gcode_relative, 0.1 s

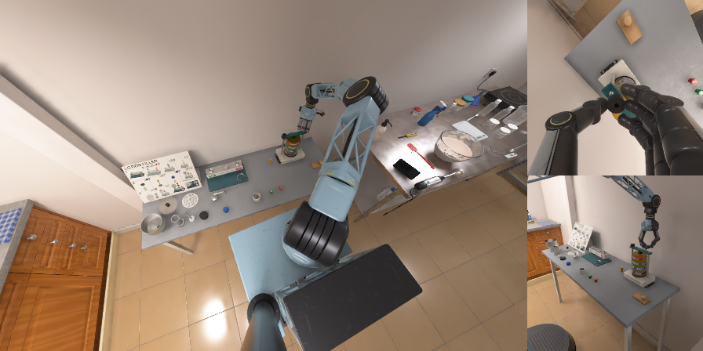R 772 -469 308, 0 0 -100, -70 72 0, 26, tips 0 -23 175, 30 16 176, 0 26 179, -30 16 176. Camera 4 177 1202, 48 -20 -85, -39 -92 0

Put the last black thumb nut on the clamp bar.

G91 G1 X2.3 Y0.3 Z-0.8 A0.1 B0.2 C0.6 S11.1
